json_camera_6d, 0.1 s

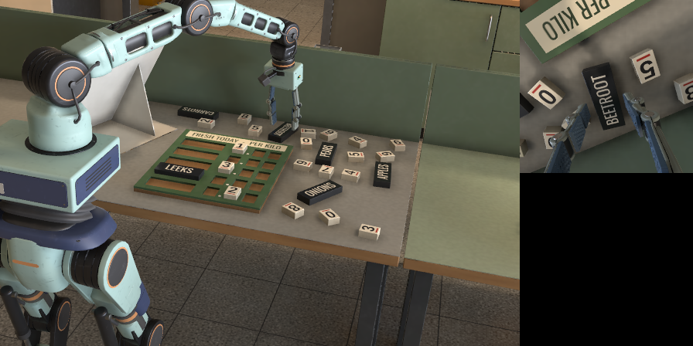R 70 -156 2107, 3 81 59, -89 -25 39, 58. Base. Camera 850, 6 -89 -45
{"arm": {"position": [0.070, -0.156, 2.107], "rotation": [-0.460, 0.531, -0.712, -0.887, -0.251, 0.387], "gripper": 0.058}, "base": [0.000, 0.000, 0.000]}

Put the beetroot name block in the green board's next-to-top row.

{"arm": {"position": [0.070, -0.144, 2.113], "rotation": [-0.461, 0.531, -0.711, -0.887, -0.251, 0.387], "gripper": 0.058}, "base": [0.000, 0.000, 0.000]}
